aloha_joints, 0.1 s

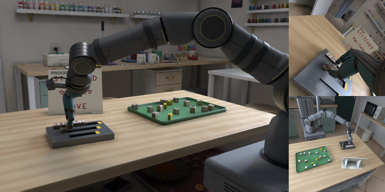R joints -50 48 3 62 -40 54 79, 493 412 52, 0 4 -100, 99 -13 -1, 8, tips 14 24 104, 14 51 106, 6 38 52. Torso joints 446. Base. Camera -278 658 307, 82 -53 -22, -54 -84 1
[-0.866, 0.844, 0.049, 1.080, -0.704, 0.951, 1.380, 0.10, 0.014, 0.024, 0.104, 0.014, 0.051, 0.106, 0.006, 0.038, 0.052, 0.446, 0.000, 0.000, 0.000]

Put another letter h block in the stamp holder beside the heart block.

[-0.870, 0.855, 0.044, 1.084, -0.708, 0.938, 1.392, 0.00, 0.015, 0.038, 0.100, 0.015, 0.038, 0.101, 0.006, 0.038, 0.052, 0.446, 0.000, 0.000, 0.000]
